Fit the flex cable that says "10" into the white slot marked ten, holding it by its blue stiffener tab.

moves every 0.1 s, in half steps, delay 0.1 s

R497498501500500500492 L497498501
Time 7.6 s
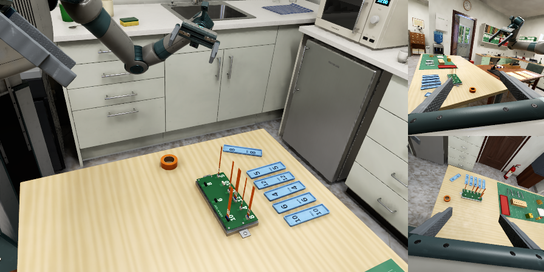C535 R449555368568573507536476410128e363545301 L495585487487507401405469510128e434627568

R507510498
R521526495503500499476
R542552490506498500500
R564576488509498499484
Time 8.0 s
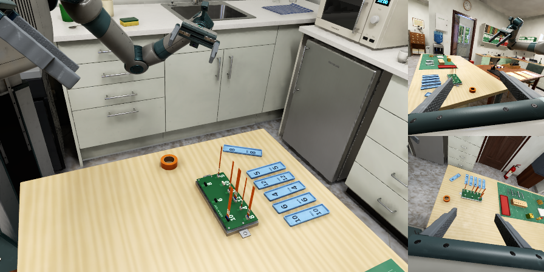C535 R452558368568573508536477409104e364549301 L495585487487507401405469510128e434627568

R580596486511498498500
R589606485511498498484
R591610486511496498500
R592610484511496498484
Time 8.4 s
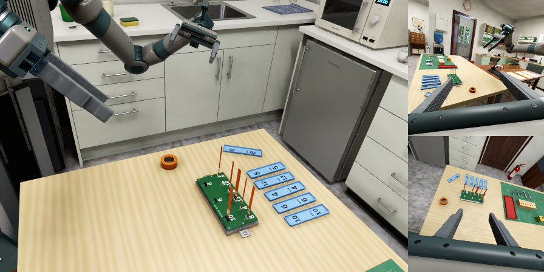C535 R466574366567573514537483409072e366561303 L496585487487507401405469510128e434627568

R592610484512498496500
R591610486512498496484e517570522
R593610486512498496500e524568526
R593610486511498498485
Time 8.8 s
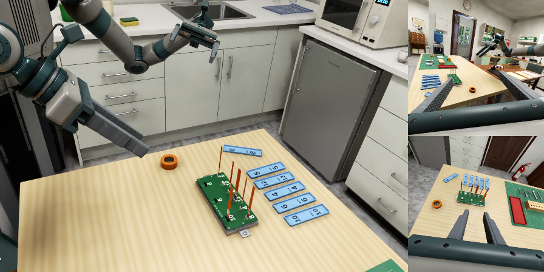C535 R481592363568571520539489409040e369573306 L495585487487507401405469510128e434627568

R594610489511498498500
R594610489511498498495
R595608492512498496500
R595608493512498496500
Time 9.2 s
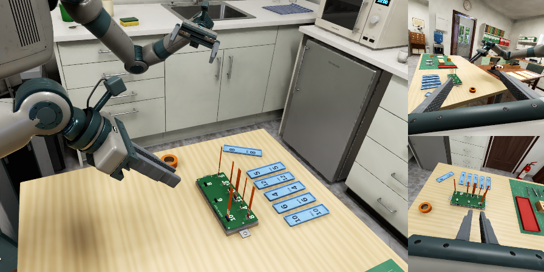C535 R496609362567569526540495409020e375583312 L495585487488507401405469510128e434627568

R589600498512498496500
R579588500
R565568504505500498500
R548550508
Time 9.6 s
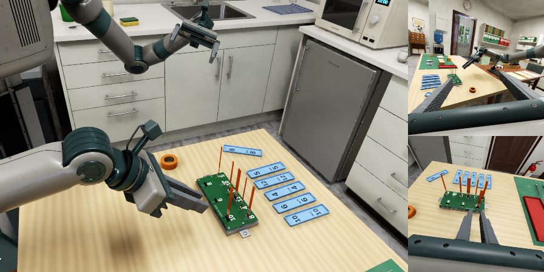C535 R509624362568567531542500409020e382591319 L496585487487507401405469510128e434627568

R531532508
R516516504
L496498499
hold
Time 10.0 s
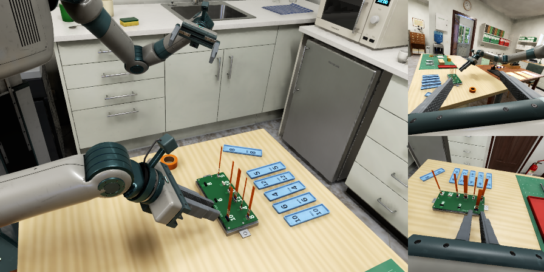C535 R514629363568567531541500409020e385593322 L496585487487507401405469510128e434627568

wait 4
R496496500
hold
R496496499
hold
hold
R515510506
R529524513503500499500
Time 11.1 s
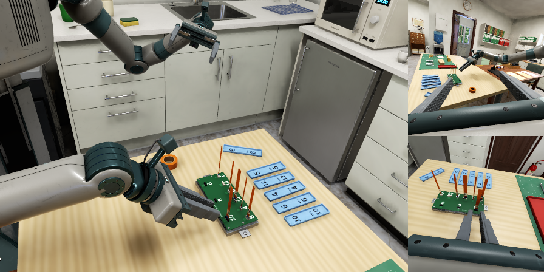C535 R514628363568567530541500409020e386593322 L495585487487507401405469510128e434627568

R540534519
R540534518
R533528515500500500500
R524522511
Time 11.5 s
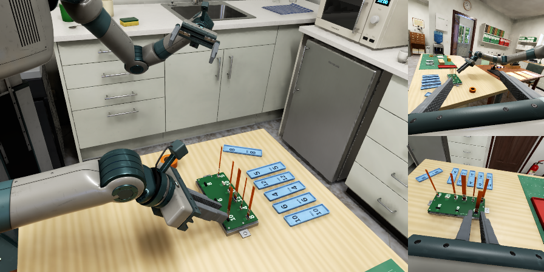C535 R520634365568566531542501409020e391595327 L496585487487507401405469510128e434627568

R515514506
R507508503
hold
R500500500
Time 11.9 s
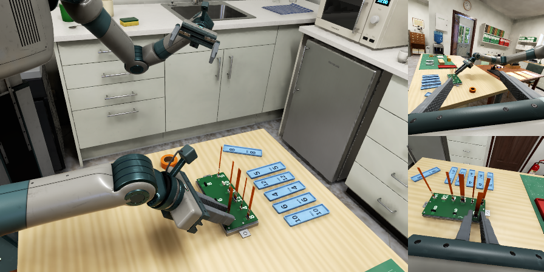C535 R523636366568566531542501409020e393596329 L495585487487507401405469510128e434627568

hold
hold
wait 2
R497498501500500500493
hold
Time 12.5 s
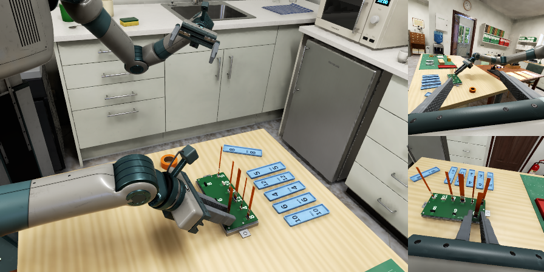C535 R523636367568566531541500409019e393596329 L495585487487507401405469510128e434627568

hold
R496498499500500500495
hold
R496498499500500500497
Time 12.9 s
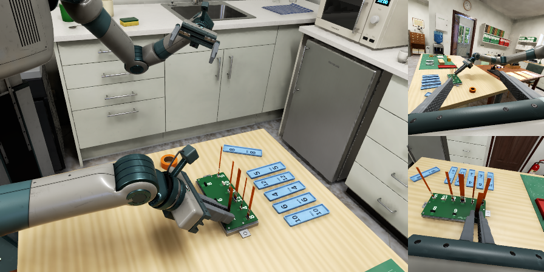C535 R523636367568567531542501409010e394596329 L495585487487507401405469510128e434627568

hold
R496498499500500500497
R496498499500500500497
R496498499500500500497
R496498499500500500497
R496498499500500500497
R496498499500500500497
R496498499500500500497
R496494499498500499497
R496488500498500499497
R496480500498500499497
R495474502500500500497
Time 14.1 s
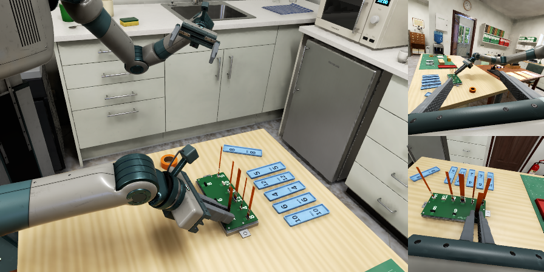C535 R523636367568567531541500409010e393595329 L496585487487507401405469510128e434627568

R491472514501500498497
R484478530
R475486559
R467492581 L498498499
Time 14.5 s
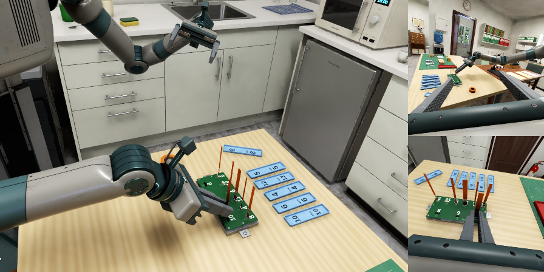C535 R521632370568566531541500409010e393595328 L495585487487507401405469510128e434627568

R464496600
R470500606
R487504600
R506506584
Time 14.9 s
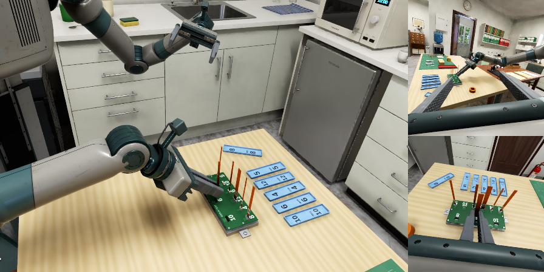C535 R517632386568566531541500409010e393599331 L495585487487507401405469510128e434627568

R521506562
R527506540
R524504522500500500497e531494520
R517502511500500500497
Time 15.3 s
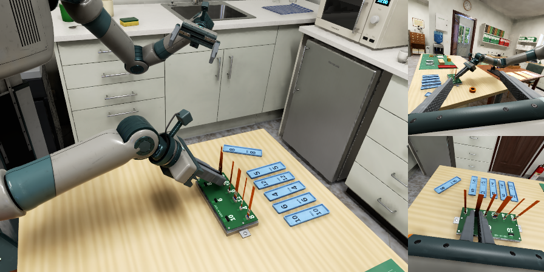C535 R521634395568566531541500409010e399601337 L496585487487507401405469510128e434627568

R509500505500500500497
R504498501500500500497
R500496500500500500497
R498496499500500500497
